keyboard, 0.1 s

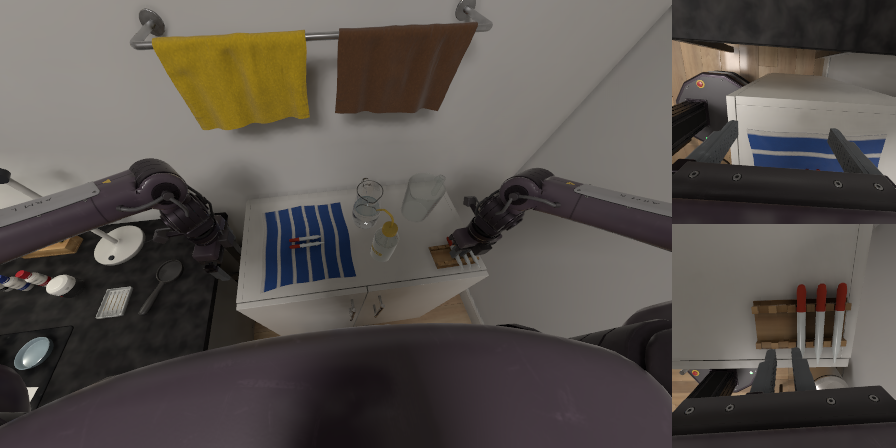R 371 620 293, 0 100 0, 98 0 20, 18. L -300 573 260, 0 100 0, -11 0 99, 110. Base. Camera 1045, 0 84 54, 100 0 0

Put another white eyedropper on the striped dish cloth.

R> d7 f7 w8 e1
